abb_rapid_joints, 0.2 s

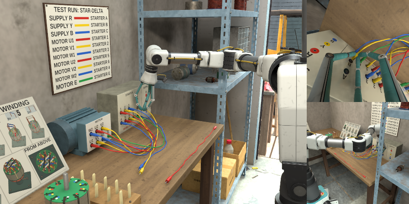R joints 93 55 -84 86 80 -82 -66, 722 -412 92, 23 -1 -97, -12 99 -4, 6, tips 0 -14 199, 6 4 197, -6 4 198. Torso joints 275. Base. Camera 74 900 533, 40 -88 -27, -91 -41 -1
MoveAbsJ [92.5,55.2,-84.0,86.0,80.1,-81.9,-66.3], vmax, fine, tool0;
g_MoveTo 6.0;
Set_thumb [0.0,-14.1,198.5];
Set_index [5.9,3.8,197.0];
Set_middle [-6.0,3.8,197.9];
Set_torso [274.9];
Set_base [0.0,0.0,0.0];

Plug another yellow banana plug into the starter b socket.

MoveAbsJ [92.8,54.3,-83.9,84.4,80.1,-82.0,-67.0], vmax, fine, tool0;
g_MoveTo 0.0;
Set_thumb [1.0,3.9,191.5];
Set_index [-0.2,-8.2,192.2];
Set_middle [-4.1,-5.5,195.8];
Set_base [0.0,0.1,0.0];
